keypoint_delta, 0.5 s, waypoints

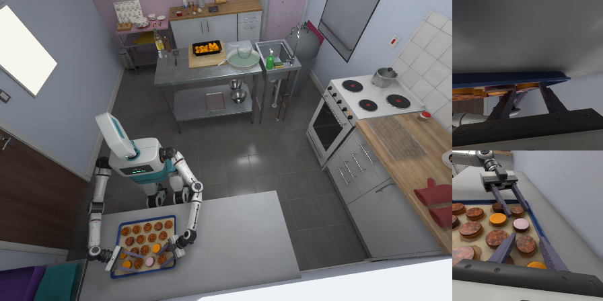R -614 1313 50, 82 55 -18, -21 -1 -98, 64. L -481 1314 70, -77 44 -47, 52 0 -86, 64. Base. Camera 2138, -4 83 55, 100 5 0

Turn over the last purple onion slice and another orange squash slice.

R462471497502500496498501497 L466465493500508505503508507 B500500500
